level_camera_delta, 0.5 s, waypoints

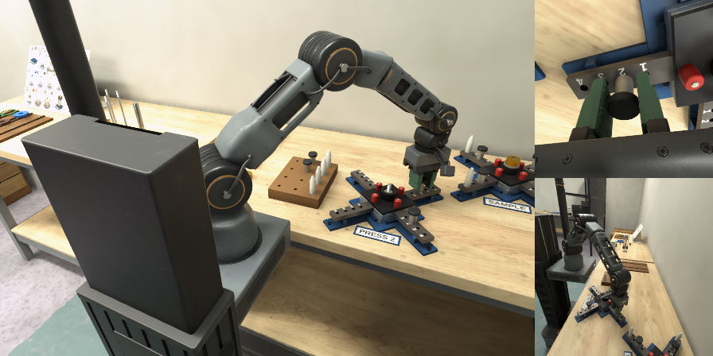R 385 540 788, 0 100 -1, -97 -1 -25, 27. Base. Camera 1465, -3 54 84, 100 5 0

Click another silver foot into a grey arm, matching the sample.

R500518500500500500492 B500500500
